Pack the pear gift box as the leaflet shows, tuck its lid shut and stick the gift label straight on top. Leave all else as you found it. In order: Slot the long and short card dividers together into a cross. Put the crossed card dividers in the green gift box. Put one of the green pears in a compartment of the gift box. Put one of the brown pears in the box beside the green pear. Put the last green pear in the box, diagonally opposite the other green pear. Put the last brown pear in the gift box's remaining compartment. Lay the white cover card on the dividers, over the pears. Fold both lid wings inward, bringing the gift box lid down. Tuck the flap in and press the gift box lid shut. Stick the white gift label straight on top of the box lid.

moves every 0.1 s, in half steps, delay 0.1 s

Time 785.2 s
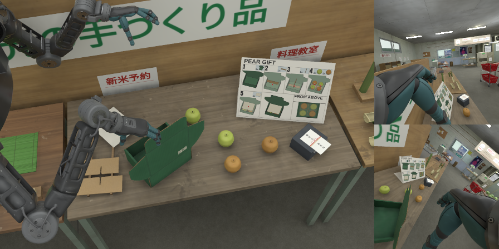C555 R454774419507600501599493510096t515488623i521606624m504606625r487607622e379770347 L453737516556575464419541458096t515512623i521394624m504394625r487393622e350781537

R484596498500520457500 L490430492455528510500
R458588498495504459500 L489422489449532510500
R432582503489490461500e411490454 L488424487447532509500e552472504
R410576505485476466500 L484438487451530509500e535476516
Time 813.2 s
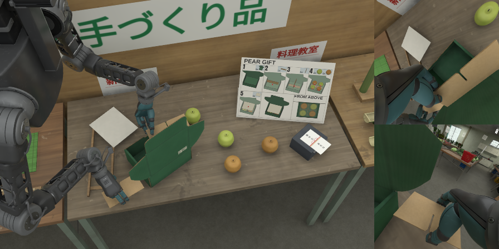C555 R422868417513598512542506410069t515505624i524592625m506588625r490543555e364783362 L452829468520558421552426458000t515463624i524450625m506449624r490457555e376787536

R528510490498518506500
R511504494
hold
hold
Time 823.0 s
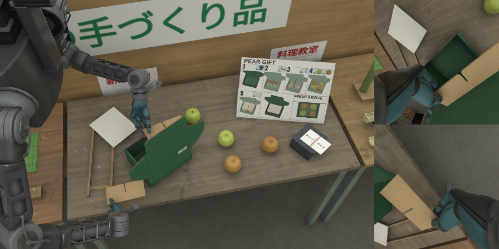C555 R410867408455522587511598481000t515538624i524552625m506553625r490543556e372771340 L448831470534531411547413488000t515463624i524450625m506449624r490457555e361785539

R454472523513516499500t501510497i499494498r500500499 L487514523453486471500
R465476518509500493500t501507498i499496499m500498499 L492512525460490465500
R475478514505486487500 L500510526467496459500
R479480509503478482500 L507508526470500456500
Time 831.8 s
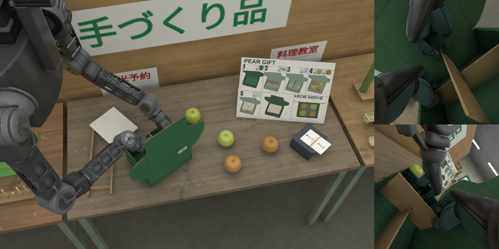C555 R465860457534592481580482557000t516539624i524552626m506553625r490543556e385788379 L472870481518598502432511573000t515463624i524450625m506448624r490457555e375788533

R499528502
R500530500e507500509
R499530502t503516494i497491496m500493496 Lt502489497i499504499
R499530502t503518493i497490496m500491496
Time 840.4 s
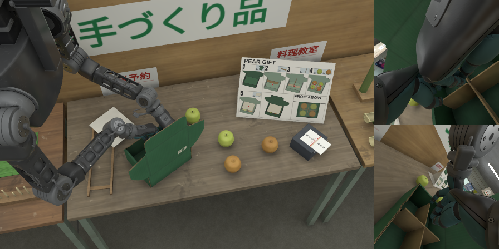C555 R454854471534592481580482557000t515544624i524551626m506551625r490541561e380789387 L472858481518598502433511573015t515469625i524438625m506439626r490460566e371787534

R500484500t501508497i499495498m500496498 L500486500
hold
Rt501506498i500499499m499498499r500501499
Rt501503499i500501500m500499500r500500501
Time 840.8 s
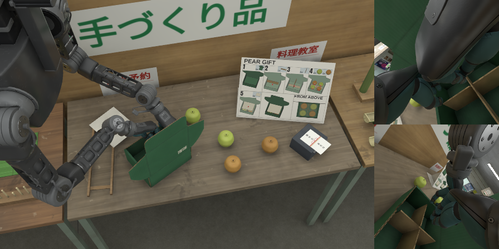C555 R454851471534592481580482557000t514542625i524548625m506551625r490541561e380789386 L472855481518598502433511573015t515469625i524438625m506439626r490460566e370787535

Rt500502499i500502500m499500500r500500502
Rr500499503
Rm500499499
R503500499t501504499
Rt501505499i501501500
Rm500498500r500500499
Rt501504499m500499500
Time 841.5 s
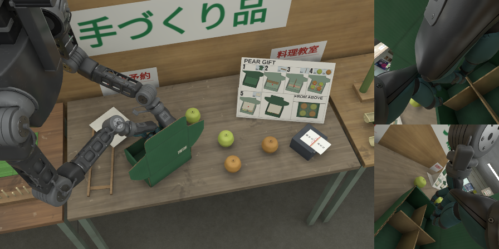C555 R454851471534592481580482557000t514542625i524548625m506551625r490541563e380789386 L472855481518598502433511573015t515469625i524438625m506439626r490460566e370787535

Rt500503499i500502501
Rt500502499r500500501
Rt500503499r500500502
Rt500503499m500498499
Rt500504499i500499499r501500500
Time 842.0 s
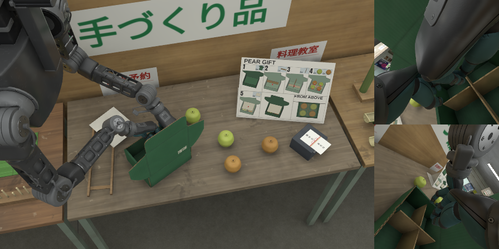C555 R454851470534592481580482557000t514542624i524550626m506551625r490540564e380789386 L472855481518598502433511573015t515469625i524438625m506439626r490460566e370787535

Rr500500499
hold
Rt500503499i500501500m500499499
hold
Rr500500501
hold
Rm500498500
Rr500500499
hold
Ri501502500m500499499
Rt500503499r500500501
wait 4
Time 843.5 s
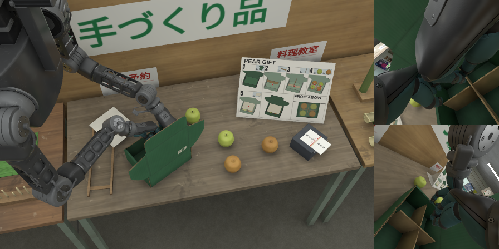C555 R454851470534592481580482557000t514541625i524548625m507551625r490540564e380789386 L472855481518598502433511573015t515469625i524438625m506439626r490460566e370787535

hold
hold
hold
hold
hold
hold
hold
hold
hold
hold
L500498500
hold
L500500500
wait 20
Rt500504499
hold
hold
Rt500503499
hold
hold
hold
hold
hold
hold
Ri500501500
hold
hold
Rt500504499
hold
hold
hold
hold
hold
Ri501502500
hold
Rt500503498
Rt500503499
hold
Rt500504499i500502500
Rr500500499
hold
hold
hold
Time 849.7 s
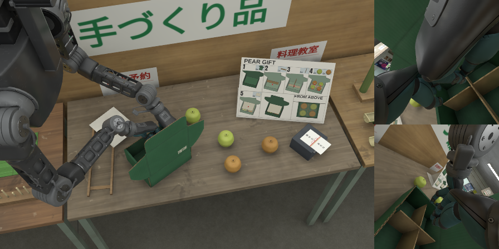C555 R454851470534592481580482557000t514541624i524548625m507551625r490540563e380789386 L472855481518598502433511573015t515469625i524438625m506439626r490460566e370787535

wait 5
Ri501502500
hold
hold
Rt500503499
hold
hold
hold
hold
L509496514502490507500t500507500i500493500m500492500
L522494530502478516500t500519500i500481500m500480500
L540490546506466524500t500530500i500470500m500472500e533506483
L549488560507458531500t500534499i499469501m500467500e556504499
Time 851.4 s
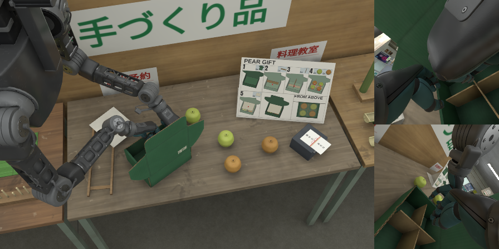C555 R454851470534592481580482557000t514541624i524548625m507551625r490540563e380789386 L476854486508600505423503563051t515486625i524420626m506420626r490460566e373788532

L554486569508452533500e568500503
L553484568506450533500i500490499m500487499e571496505
L545480561507450531500i500497499e569492504
L537476560510450530500e562494495
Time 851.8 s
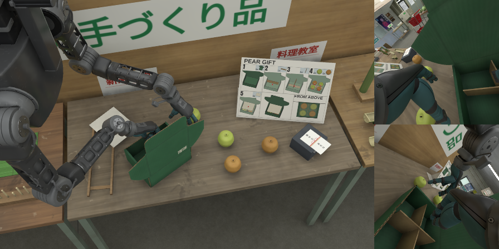C555 R454851470534592481580482557000t514541624i524548625m507551625r490540563e380789386 L485851500482598508408480533096t515509624i524399626m507397625r490460566e387787533

L526472553510448528500e557492497
L516470545511448526500e552490504
L507462542515448523500e544490498
L499458536515448521500
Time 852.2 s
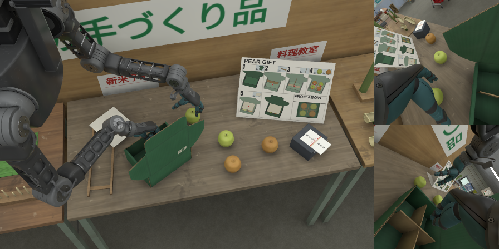C555 R454851471534592481580482557000t514541624i524548625m507551625r490540563e380789386 L488844510461592505408462495096t515510624i523399626m507396625r490460566e397785532

L493458529515448517500e524494488
L492464527515450510500e521492506
L493478528514456501500e508496512
L498492527514462493500
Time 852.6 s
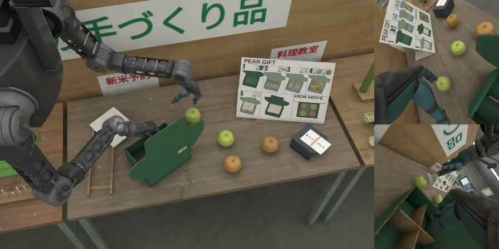C555 R454851470534592481580482557000t514541624i524548625m507551625r490540563e380789386 L487837515454589500418457463096t515510624i523399626m506396625r490460566e401784532

L502512522512468481500
L509528521513474468500
L515546521512480458500
L518560520514486449500
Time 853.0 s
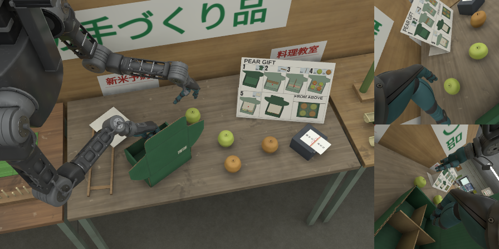C555 R454851471534592481580482557000t514541624i524548625m507551625r490540563e380789386 L488841520469595499422474443096t515510624i523399626m507396625r490460566e397786532

Rt500504499 L519564518512490447500
L518560516510494452500
L513540510507496466500
L507522503504498480500
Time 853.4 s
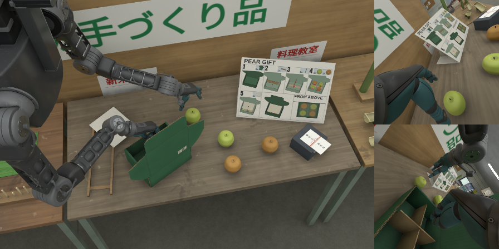C555 R454851470534592481580482557000t514541624i524548625m507551625r490540563e380789386 L494854524504600506424507436096t515510624i523399626m507396625r490460566e387788532

Rt500503499r500500501 L503508499
L500504500
hold
hold
hold
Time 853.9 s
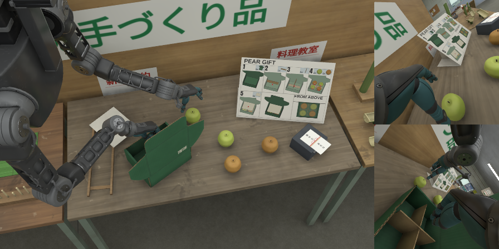C555 R454851471534592481580482557000t514541624i524548625m507551625r490540564e380789386 L494855524508599506424510436096t515510624i523399626m507396625r490460566e386788531

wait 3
L503536503t500499500i500499499m500501500
Rt500504499 L505572504t500497500i500501499m500503500e524498492
Ri500502500 L504584501t500494502i500499500r500500499e536494501
L504572501t500499500i501498499r501500500e537492504
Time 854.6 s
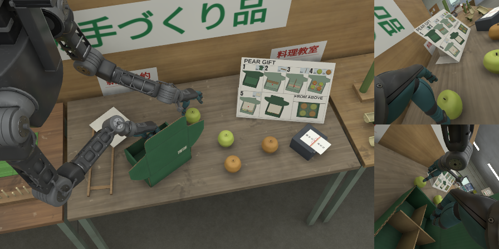C555 R454851470534592481580482557000t514541624i524548625m507551625r490540564e380789386 L495866525507600507424510436091t515506624i523403627m506399625r490460566e391787531

L503566503i501494498r501500500
L501560498r500500501
Rr500500499 L499538497r499500500
L500514500
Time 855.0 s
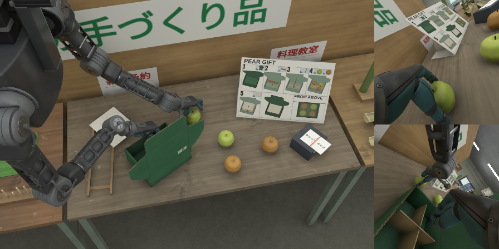C555 R454851470534592481580482557000t514541625i523548625m507551625r490540564e380789386 L495878525508599507424510436092t515507624i524401626m506399625r490460566e397786528

Li500495498
Lt500493500i500500499m500506500
Lt500487500i500507499m500512500
Lt500487500m500512500
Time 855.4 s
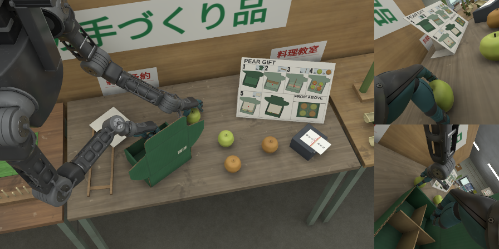C555 R454851470534592481580482557000t514541625i523548625m507551625r490540563e380789386 L495878525508599507424510436081t515500624i523404627m506405625r490460566e397786528

Lt500488500m500512500
Lt500503500i500507499m500505500
Lt500497500i500499500m500501500
Ri501502500 Lt500490500i500500501m500502500r500500499
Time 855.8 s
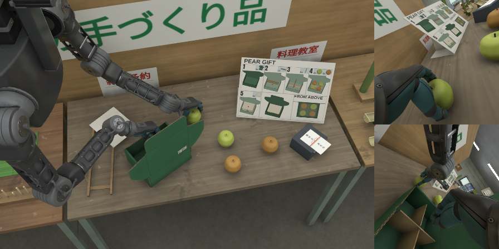C555 R454851471534592481580482557000t514541625i523548625m507551625r490540563e380789386 L495878525508599507424510436070t515497624i524411625m506413625r490460566e397786528

Lt500483500i500501501m500503500r500500497
Lt500484499i500505500m500506499
Rt500503499 Lm500508499r500500497
Lt501488500r500500497
Rr500500501
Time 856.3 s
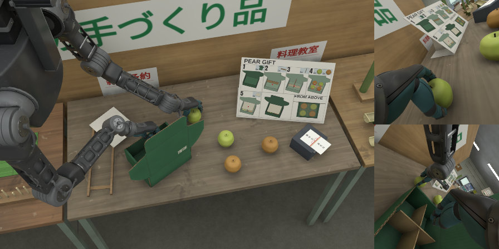C555 R454851470534592481580482557000t514541625i524548625m507551625r490540563e380789386 L495878525508599507424510436066t515491624i524409626m506411625r490460563e397786528

Lr500499497
hold
Lr500499497
hold
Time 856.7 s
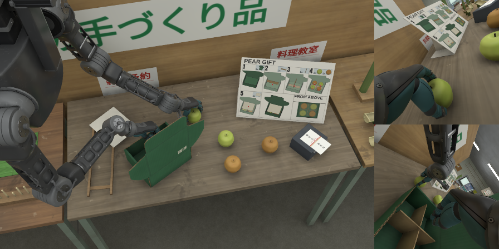C555 R454851470534592481580482557000t514541624i524548625m507551625r490540564e380789386 L495878525508599507424510436066t515491625i524410626m506411625r490458558e397786528

Lr500499497
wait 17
Ri500502500
Lt499489499i499505500r500499500
hold
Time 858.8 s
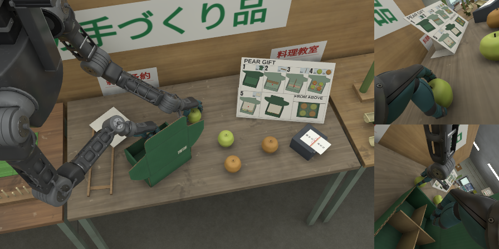C555 R454851470534592481580482557000t514541624i523548625m507551625r490540564e380789386 L495878525508599507424510436065t515491625i524410626m506411625r490457556e397786528

Rt500504498
Rr500500499
hold
Rt500505499i500501500m499498499r500500498
R493500491 L500492500
R468500457r500501498 L500466500
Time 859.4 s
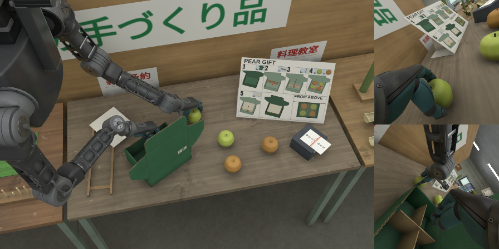C555 R454851470534592481580482557000t513541624i523548625m506551625r490540563e380789385 L495878525508599507424510436065t514491624i523410626m506412625r490457556e396786528

R443502421e457490418 L500438500
R427502402i501502500e449480400 L498424495499502502500t501488499
R427500402e448472402 L494422489500504506500
R428500405t500504498r500500501 L483424472496508520500
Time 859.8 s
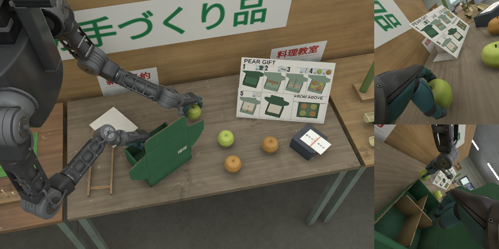C555 R443851455534592481580482557000t513541624i523548625m506551625r490541561e370785367 L495866524507600506424509436065t515491624i523410626m506412625r490457556e391787533

R436502412 L468430451493512534500
R459500445r500499501 L454434430491516544500
R486500481t500505499 L445438422490518548500e513500490
Rr500500499 L433448424485518544500
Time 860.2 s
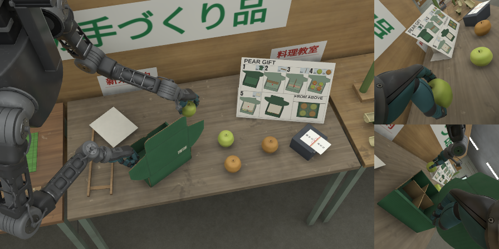C555 R432851440534592481580482557000t513541624i523548625m506551625r490541562e363780355 L486852513483599502418487444065t515491624i523410625m506412625r490457556e390787532

L420462432478516534500
Rt500504498 L401482441470512521500
Rt500503499r500500501 L395492454467510506500
L409500464471512493500
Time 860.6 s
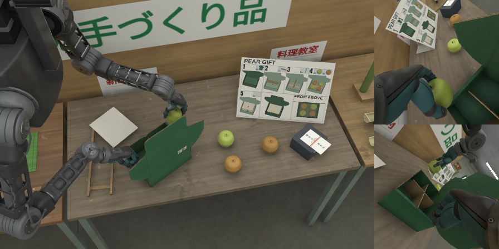C555 R432851440534592481580482557000t513541624i523548625m506551625r490541561e363780356 L468845499464593489418463457065t515491624i523410625m506412625r490457556e379788533

Rt500505498 L430504466480516481500
Rt500505498r500500499 L453504466491522473500
Rr500500499 L474502468502528467500
L495502470511532461500
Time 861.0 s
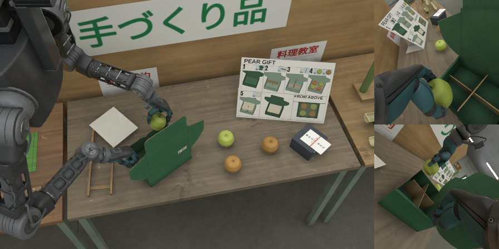C555 R432851440534592481580482557000t513541624i523548625m506551625r490541562e363780356 L456846492473594481410468471065t515491624i523410625m506412625r490457556e365786537

L505504470516534459500
L511504472518532460500e487492516
L511504478517528464500e490494513
Rr500500499 L508502486510520474500e493496508
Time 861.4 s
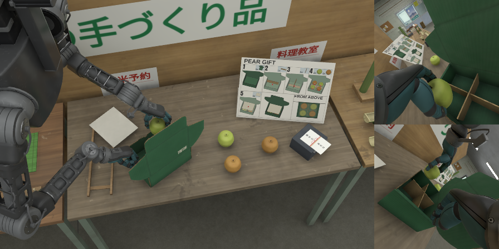C555 R432851440534592481580482557000t513541624i523548625m506551625r490541561e363780356 L457847486501600497400501494065t515491624i523410625m506412625r490457556e360783541

L504500491506510485500e494498504
Le497498501
Ri500501500
hold
